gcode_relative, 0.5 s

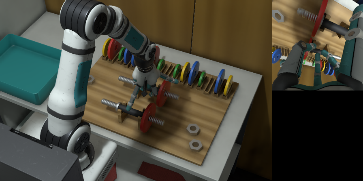R 518 -45 171, 16 1 -99, 53 84 9, 23, tips 0 -19 147, 112 -36 130, 11 15 146, -11 16 147, -109 -35 133. Base. Camera -482 -537 1354, 60 33 -73, 45 -89 -3

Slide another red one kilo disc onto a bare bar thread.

G91 G1 X76.1 Y30.1 Z-0.2 A5.7 B3.2 C-40.6 S22.5
